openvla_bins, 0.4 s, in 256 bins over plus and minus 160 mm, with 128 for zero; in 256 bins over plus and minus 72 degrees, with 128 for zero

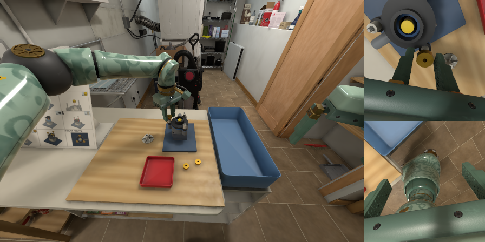R 310 57 254, 0 76 65, 88 31 -36, 110. L -57 -22 545, -1 75 66, -70 47 -54, 31. Camera 493, 0 -76 -65

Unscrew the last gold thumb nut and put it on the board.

128 128 128 128 128 128 255 128 128 127 127 181 174 43
